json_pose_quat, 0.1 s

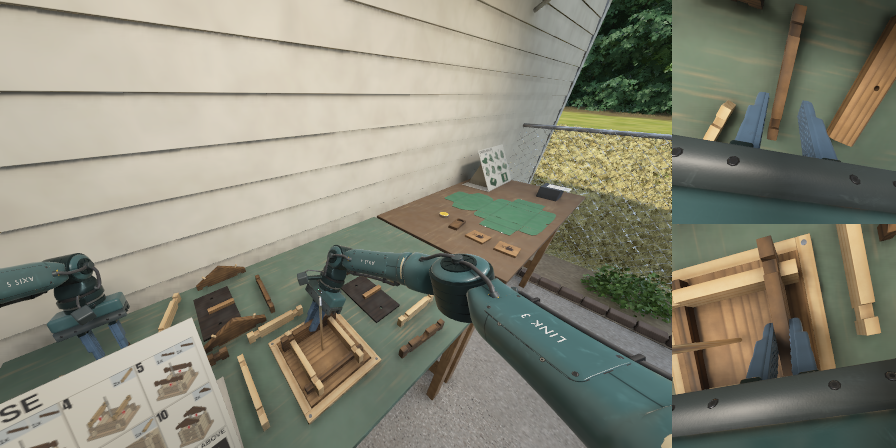R 527 9 53, -26 43 -86, 86 50 -1, 13. L 492 475 87, -23 -12 -97, -49 87 0, 32. Base. Head -7 30. Camera 119 -11 601, 86 -10 -49, -12 -99 0
{"right": {"position": [0.527, 0.009, 0.053], "rotation": [0.230, -0.482, -0.836, -0.127], "gripper": 0.013}, "left": {"position": [0.492, 0.475, 0.087], "rotation": [0.126, 0.251, -0.959, 0.032], "gripper": 0.032}, "base": [0.000, 0.000, 0.000], "head": [-0.119, 0.518]}

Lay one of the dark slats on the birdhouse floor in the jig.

{"right": {"gripper": 0.032}, "left": {"position": [0.491, 0.475, 0.087], "rotation": [0.127, 0.251, -0.959, 0.032]}}
